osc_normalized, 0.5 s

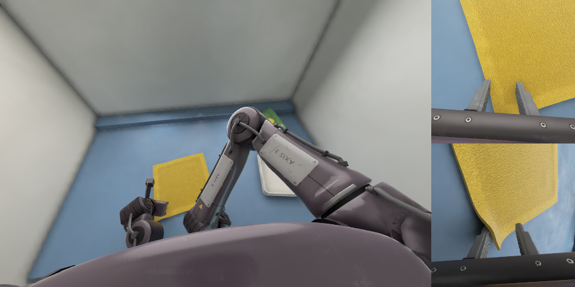R 318 -14 31, 64 6 -77, 77 -1 64, 40. L 321 204 34, 34 0 -94, -26 -96 -10, 41. Base. Camera 126 -11 689, 59 -9 -80, -16 -99 0

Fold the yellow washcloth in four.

[-0.082, -0.080, 0.022, -0.021, 0.217, 0.000, 0.27, -0.011, 0.037, 0.067, 0.007, 0.015, -0.018, 0.26, 0.000, 0.000, 0.000]
